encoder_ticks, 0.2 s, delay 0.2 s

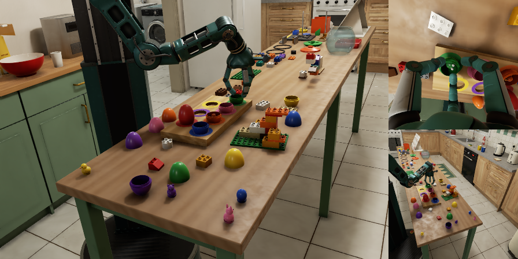R joints -90 21 90 25 -79 143, 35 468 74, 0 0 -100, 64 -77 0, 37, tips 0 -27 152, 23 13 153, -24 14 153. Torso joints 766. Base. Camera 1240 278 487, -91 1 -41, 4 100 -8
1025,2289,3067,2330,1151,3671,37,0,-27,152,23,13,153,-24,14,153,766,0,0,2048

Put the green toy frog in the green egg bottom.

1034,2294,3018,2341,1184,3640,38,0,-27,152,24,14,153,-24,14,153,766,0,0,2048
